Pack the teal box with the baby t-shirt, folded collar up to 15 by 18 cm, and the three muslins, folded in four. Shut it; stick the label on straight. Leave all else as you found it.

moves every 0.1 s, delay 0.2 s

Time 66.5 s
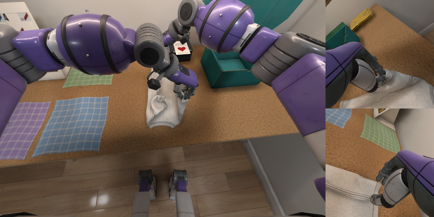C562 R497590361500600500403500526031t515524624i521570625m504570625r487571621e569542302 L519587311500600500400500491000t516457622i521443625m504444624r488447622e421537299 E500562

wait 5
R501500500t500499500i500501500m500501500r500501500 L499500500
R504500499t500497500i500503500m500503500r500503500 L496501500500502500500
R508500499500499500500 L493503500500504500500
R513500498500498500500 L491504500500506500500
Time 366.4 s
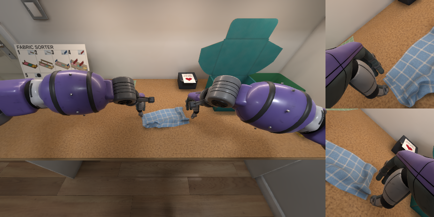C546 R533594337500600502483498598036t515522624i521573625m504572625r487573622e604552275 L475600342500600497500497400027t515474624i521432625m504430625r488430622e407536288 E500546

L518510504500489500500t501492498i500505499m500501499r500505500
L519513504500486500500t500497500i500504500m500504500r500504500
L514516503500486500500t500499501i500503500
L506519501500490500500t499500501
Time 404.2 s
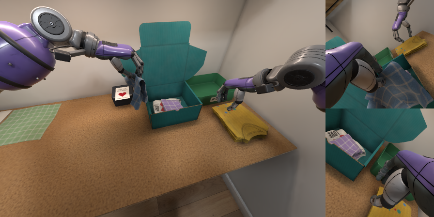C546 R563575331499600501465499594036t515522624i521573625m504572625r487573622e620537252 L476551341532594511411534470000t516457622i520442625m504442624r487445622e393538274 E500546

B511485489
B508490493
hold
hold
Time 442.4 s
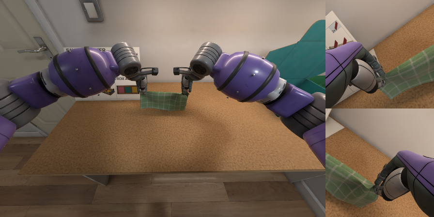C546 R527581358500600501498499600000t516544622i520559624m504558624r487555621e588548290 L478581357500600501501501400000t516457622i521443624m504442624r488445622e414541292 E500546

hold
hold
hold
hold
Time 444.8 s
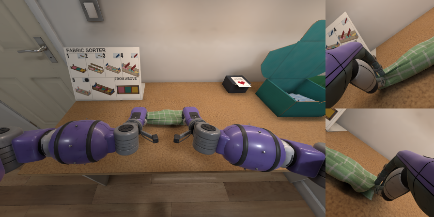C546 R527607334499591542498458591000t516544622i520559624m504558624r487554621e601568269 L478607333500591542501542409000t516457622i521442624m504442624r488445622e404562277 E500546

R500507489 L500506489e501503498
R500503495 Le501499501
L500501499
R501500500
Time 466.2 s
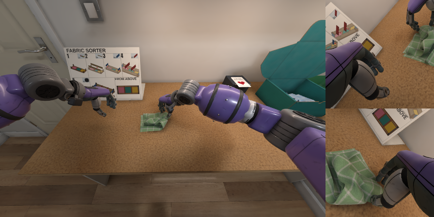C546 R504608347499600501439499579033t515523624i521570625m504571625r487571621e583559288 L442585332501600501459501409036t515479625i521428625m504427625r488427622e380538254 E500546

R500506500
R500506500
R500505500
R500504500
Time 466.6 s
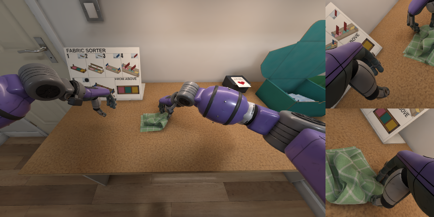C546 R504610347499600501439499579033t515523624i521570625m504571625r487571621e583560288 L442585332501600501459501409036t515479625i521428625m504427625r488427622e380538254 E500546

hold
hold
Rt500502500i500499500m500498500r500498500
Rt501505499i500497499m500498499r500494500
Rt501511498i500494499m500497499r500494500
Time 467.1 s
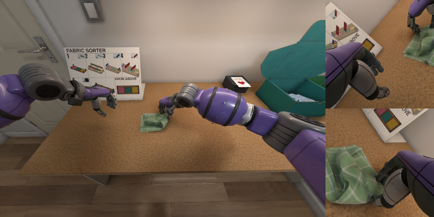C546 R504611347499600501439499579033t515523624i521570625m504571625r487571621e583561288 L442585332501600501459501409036t515479625i521428625m504427625r488427622e380538254 E500546

Rt501514497i500492498m500496499r500495500
hold
R500500499t501507498i500495499m500497499r500498500
Rt500504499i500497500m500497500r500497500
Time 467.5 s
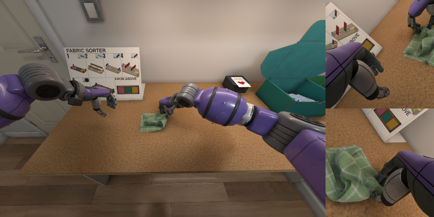C546 R504611347499600501439499579015t516535622i521563624m504567624r487565621e583561288 L442585332501600501459501409036t515479625i521428625m504427625r488427622e380538254 E500546

Rt500503500i500497500m500497500
R501500500t500503500r500498500
Rt500503500i500497500m500497500r500497500
Rt500503500i500497500m500497500
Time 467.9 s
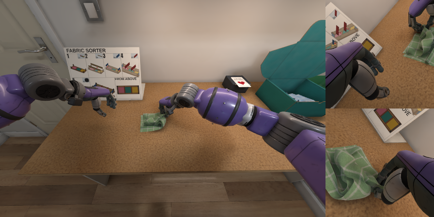C546 R504611347499600501439499579006t516540621i521559623m504563624r487562621e583561288 L442585332501600501459501409036t515479625i521428625m504427625r488427622e380538254 E500546

Rt500503500i500497500m500497500r500497500
Rt500503499i500497499m500497499r500497500
R500500499t500504499i500496499m500497500r500497500
Rt500504499
Ri500496499m500498500r500498500
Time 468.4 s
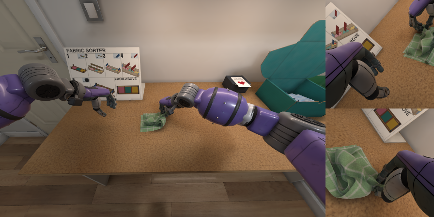C546 R504611347499600501439499579001t516542621i521557624m504560624r487558621e583561287 L442585332501600501459501409036t515479625i521428625m504427625r488427622e380538254 E500546

Rt500505498i499495498m500498499
Rm500497499r500498500
hold
Ri500495499
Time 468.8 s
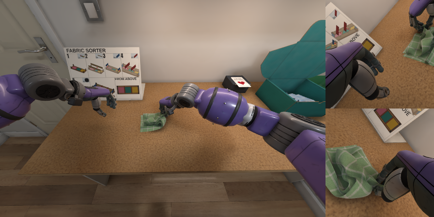C546 R504611347499600501439499579000t516543622i521557624m504558624r487555621e583561287 L442585332501600501459501409036t515479625i521428625m504427625r488427622e380538254 E500546

hold
hold
Rt501506498i500494498
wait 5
R500496500r500499500
R500490501500499500500
R499485502500498500500
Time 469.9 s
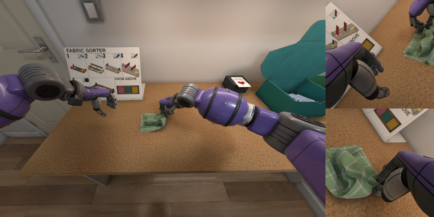C546 R504611347499600501439499579000t516542622i521556624m504557624r487554621e583561287 L442585332501600501459501409036t515479625i521428625m504427625r488427622e380538254 E500546

R497482503500497500500
R496480503500493500500
R496481503500489500500e499485507
R495482503500487500500
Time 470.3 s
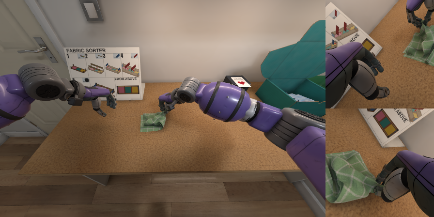C546 R503604348499600501436498577000t516542622i521556624m504556624r487553621e583559289 L442585332501600501459501409036t515479625i521428625m504427625r488427622e380538254 E500546

R494482503500487501500
R494485502499490501500
R496489501500493500500
R498495500500496500500
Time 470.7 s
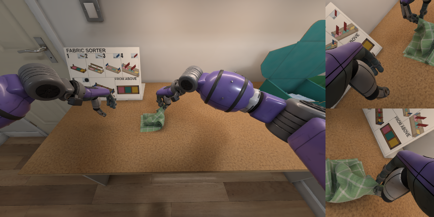C546 R501597349499600501423498564000t516542622i521556624m504556624r487553621e583553291 L442585332501600501459501409036t515479625i521428625m504427625r488427622e380538254 E500546

R499499500
hold
hold
hold
R498500500501497502500
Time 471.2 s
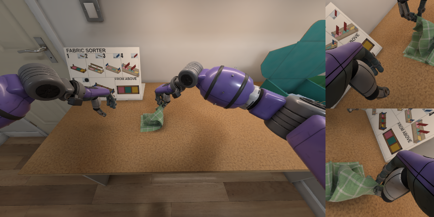C546 R500595349499600501420498560000t516542622i521556624m504556624r487553621e582552292 L442585332501600501459501409036t515479625i521428625m504427625r488427622e380538254 E500546

R495500500502494504500
R493500499504491506500
R491500499505489508500
R490500499505487509500
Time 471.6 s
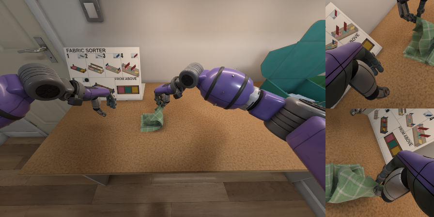C546 R499595349495600503417494555000t516542622i521556624m504556624r487553621e582553292 L442585332501600501459501409036t515479625i521428625m504427625r488427622e380538254 E500546

R489501499504487508500
R488500498504487509500
R488501498504488509500
R488502499503488510500
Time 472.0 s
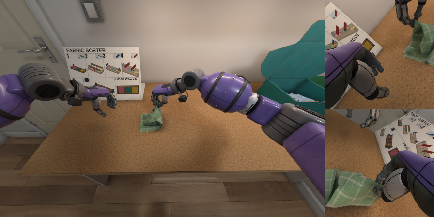C546 R494595348482598507410480538000t516542622i521556624m504556624r487553621e582557290 L442585332501600501459501409036t515479625i521428625m504427625r488427622e380538254 E500546

R486505498502488510500
R485507498502488510500
R486508499503489511500
R490510499503490510500
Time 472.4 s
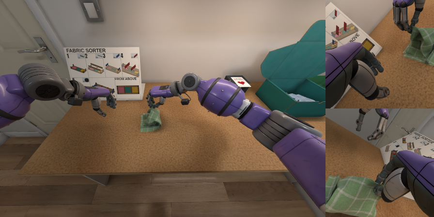C546 R488596348467594506408466521000t516542622i521556624m504556624r487553621e578562289 L442585332501600501459501409036t515479625i521428625m504427625r488427622e380538254 E500546

R494511499502491508500
R496514498501494505500t500507498
R498517498
R501517498e500505497
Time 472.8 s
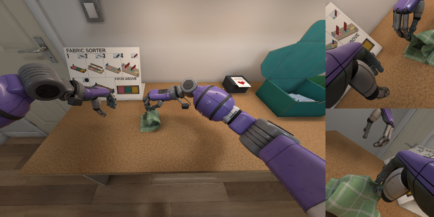C546 R483600347453588503412453507000t516542622i521556624m504556624r487553621e571569288 L442585332501600501459501409036t515479625i521428625m504427625r488427622e380538254 E500546

R504516498m500498500e502504497
R505513499
R504509500i500493498
Rr500499500
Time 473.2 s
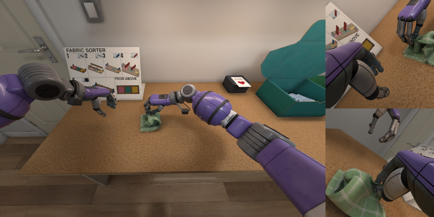C546 R484607346453588503412453506000t516543622i521556625m504556624r487553621e570572287 L442585332501600501459501409036t515479625i521428625m504427625r488427622e380538254 E500546

R501501500t500507497
Rt500508497m500498499
hold
hold
R499499500t500504499i499496499m501500500r500502500
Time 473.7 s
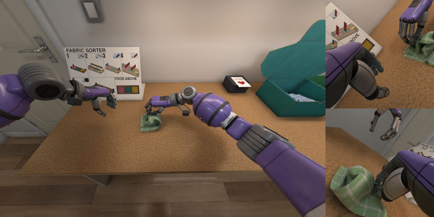C546 R485608346453588503412453506000t516542622i522556625m504556624r487552621e570573286 L442585332501600501459501409036t515479625i521428625m504427625r488427622e380538254 E500546

R498499500t499497501i499501500m500503501r500506500
R497498500t499489502i500506500m500507501r500510500
R497498501t499491502i500504500m500504501r500506500
R497498501t500489501i500508500m500507500r500508500
R497499500t500496500i500503500m500502500r500503500
